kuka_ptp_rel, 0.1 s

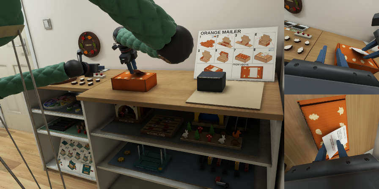R joints 39 31 -62 101 30 -80 -36, 765 -81 113, 37 3 -93, 93 6 37, 32. L joints 2 22 -42 111 -52 -55 73, 681 86 138, 97 9 -21, 10 -100 2, 31. Torso joints 917. Base. Camera -278 -783 400, 80 51 -33, 50 -86 -9

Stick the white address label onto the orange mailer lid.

L: PTP_REL {A1 0.00, A2 -0.05, A3 -0.02, A4 -0.03, A5 -0.04, A6 0.00, A7 0.00}
